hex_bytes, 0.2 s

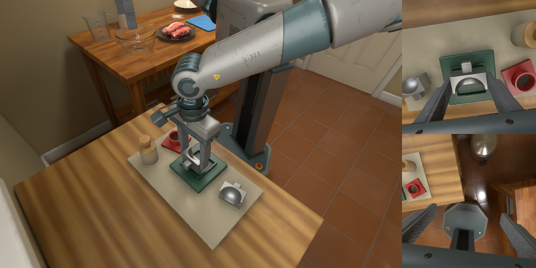R -224 228 693, 0 100 0, -45 0 90, 128. L -17 484 360, 0 100 0, -71 0 70, 66. Camera 1447, 0 73 68, 100 -1 0

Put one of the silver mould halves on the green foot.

8008008008008008000007F1805837800800800912
